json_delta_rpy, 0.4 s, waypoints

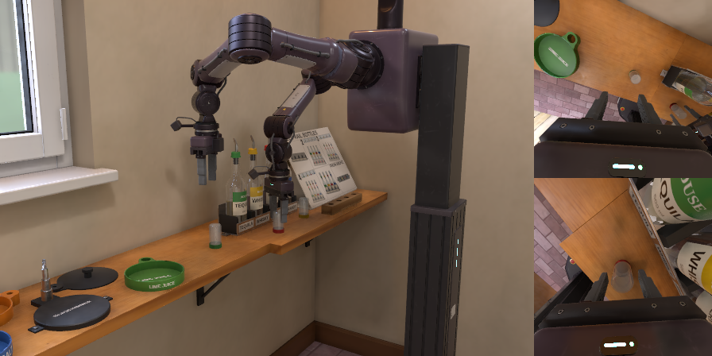R 362 97 50, 0 0 -100, 88 -47 0, 54. L 424 368 212, 0 0 -100, 26 -97 0, 54. Base. Camera -502 1476 496, 54 -82 -19, -84 -55 0

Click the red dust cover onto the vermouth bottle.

{"right": {"position": {"x": -0.5, "y": 0.5, "z": 0.2}, "rotation": {"roll": 0.0, "pitch": 0.3, "yaw": 0.0}, "grip": 0.01}, "left": {"position": {"x": 0.1, "y": 0.3, "z": -0.3}, "rotation": {"roll": 0.1, "pitch": 0.0, "yaw": 0.0}}, "base": {"forward": -0.3, "left": -0.2, "turn_left": 0.0}}
